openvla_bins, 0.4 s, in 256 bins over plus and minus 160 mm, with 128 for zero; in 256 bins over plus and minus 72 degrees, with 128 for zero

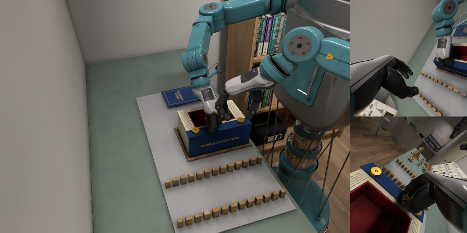R 122 30 929, 6 77 63, 30 59 -75, 15, tips 14 31 124, 25 59 125, 6 62 125. L 156 -5 680, 5 77 64, 99 6 -16, 35, tips 16 -22 124, 24 -72 126, 7 -72 125. Base. Camera 748, -5 -77 -64

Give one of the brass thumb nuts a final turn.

128 128 128 130 147 143 0 128 128 128 128 128 128 128 128 128 128 128 128 128 128 128 94 128 128 128 128 128 128 128 128 128 128 128 128
